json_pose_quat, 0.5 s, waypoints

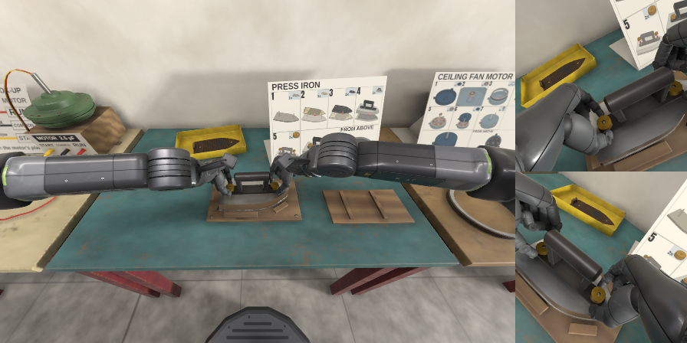R 491 -53 68, -10 26 -96, 94 34 -1, 17, tips 14 25 124, 15 69 125, 7 44 66, -10 42 58, -22 41 53. L 482 85 70, -1 -29 -96, -100 0 1, 13, tips 16 -28 124, 15 -68 125, 7 -45 63, -10 -43 56, -22 -41 51. Base. Head 0 37. Camera 164 0 480, 68 0 -73, 0 -100 0
{"right": {"position": [0.491, -0.053, 0.068], "rotation": [0.120, -0.569, -0.810, -0.079], "gripper": 0.017, "thumb": [0.014, 0.025, 0.124], "index": [0.015, 0.069, 0.125], "middle": [0.007, 0.044, 0.066], "ring": [-0.010, 0.042, 0.058], "little": [-0.022, 0.041, 0.053]}, "left": {"position": [0.482, 0.085, 0.070], "rotation": [0.106, 0.702, -0.697, 0.101], "gripper": 0.013, "thumb": [0.016, -0.028, 0.124], "index": [0.015, -0.068, 0.125], "middle": [0.007, -0.045, 0.063], "ring": [-0.010, -0.043, 0.056], "little": [-0.022, -0.041, 0.051]}, "base": [0.000, 0.000, 0.000], "head": [0.000, 0.649]}

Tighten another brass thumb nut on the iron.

{"right": {"position": [0.493, -0.053, 0.071], "rotation": [0.142, -0.319, -0.936, -0.049], "gripper": 0.000, "thumb": [0.015, 0.033, 0.123], "index": [0.016, 0.061, 0.124], "middle": [0.006, 0.043, 0.074], "ring": [-0.010, 0.040, 0.066], "little": [-0.021, 0.039, 0.060]}, "left": {"position": [0.481, 0.083, 0.071], "rotation": [0.049, 0.934, -0.326, 0.139], "gripper": 0.007, "thumb": [0.015, -0.033, 0.123], "index": [0.015, -0.062, 0.125], "middle": [0.006, -0.044, 0.074], "ring": [-0.010, -0.040, 0.066], "little": [-0.021, -0.039, 0.059]}}
